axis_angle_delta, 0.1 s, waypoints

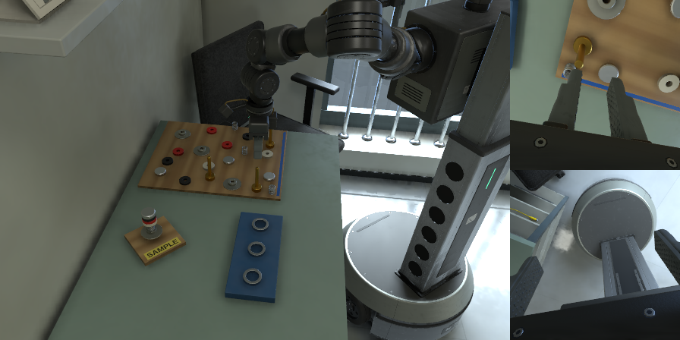R 311 55 1075, 0 0 -100, 0 -100 0, 110. L 137 632 911, 0 -1 -100, 84 -54 0, 26. Base. Camera -642 1152 1616, 64 -42 -64, -53 -85 2

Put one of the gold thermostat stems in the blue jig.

right position: 0.0 -0.1 0.0
left position: -1.5 0.8 -1.9; rotation: 0.07 0.03 -1.00 6.0
base: 0.0 0.0 0.0
